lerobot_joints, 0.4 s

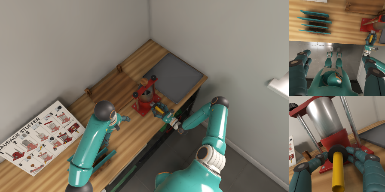R joints 54 81 -93 118 121 76 70, 499 -358 860, 100 1 1, 1 -93 -38, 42, tips 0 -28 145, 12 30 146, -12 31 146. L joints 137 33 -67 67 -64 112 -17, 439 -30 1227, 0 0 -100, 0 -100 0, 126, tips 0 75 145, 12 -74 147, -12 -74 147. Torso joints 443. Base. Camera 126 46 2076, 36 -30 -88, -72 -69 -6
{"right_j1.pos": 53.6, "right_j2.pos": 81.0, "right_j3.pos": -92.7, "right_j4.pos": 117.8, "right_j5.pos": 121.3, "right_j6.pos": 76.2, "right_j7.pos": 69.7, "right_grip.pos": 33, "right_thumb_x.pos": 0.0, "right_thumb_y.pos": -28.5, "right_thumb_z.pos": 145.1, "right_index_x.pos": 11.5, "right_index_y.pos": 29.6, "right_index_z.pos": 146.2, "right_middle_x.pos": -11.5, "right_middle_y.pos": 30.7, "right_middle_z.pos": 146.5, "left_j1.pos": 136.8, "left_j2.pos": 33.0, "left_j3.pos": -66.7, "left_j4.pos": 67.4, "left_j5.pos": -64.4, "left_j6.pos": 112.4, "left_j7.pos": -17.1, "left_grip.pos": 100, "left_thumb_x.pos": 0.0, "left_thumb_y.pos": 75.1, "left_thumb_z.pos": 145.4, "left_index_x.pos": 11.5, "left_index_y.pos": -74.1, "left_index_z.pos": 146.5, "left_middle_x.pos": -11.5, "left_middle_y.pos": -74.1, "left_middle_z.pos": 146.5, "t1.pos": 442.6, "forward.pos": 0.0, "left.pos": 0.0, "turn_left.pos": 0.0}

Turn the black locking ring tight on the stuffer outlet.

{"right_j1.pos": 51.9, "right_j2.pos": 80.9, "right_j3.pos": -90.7, "right_j4.pos": 117.6, "right_j5.pos": 120.8, "right_j6.pos": 75.6, "right_j7.pos": 80.0, "right_grip.pos": 21, "right_thumb_x.pos": 0.0, "right_thumb_y.pos": -14.4, "right_thumb_z.pos": 140.8, "right_index_x.pos": 11.5, "right_index_y.pos": 18.2, "right_index_z.pos": 143.6, "right_middle_x.pos": -11.5, "right_middle_y.pos": 17.8, "right_middle_z.pos": 143.5, "left_j1.pos": 136.8, "left_j2.pos": 33.0, "left_j3.pos": -66.7, "left_j4.pos": 67.3, "left_j5.pos": -64.4, "left_j6.pos": 112.4, "left_j7.pos": -17.2, "left_grip.pos": 100, "left_thumb_x.pos": 0.0, "left_thumb_y.pos": 75.1, "left_thumb_z.pos": 145.4, "left_index_x.pos": 11.5, "left_index_y.pos": -74.1, "left_index_z.pos": 146.5, "left_middle_x.pos": -11.5, "left_middle_y.pos": -74.1, "left_middle_z.pos": 146.5, "t1.pos": 442.4, "forward.pos": 0.0, "left.pos": 0.0, "turn_left.pos": 0.0}
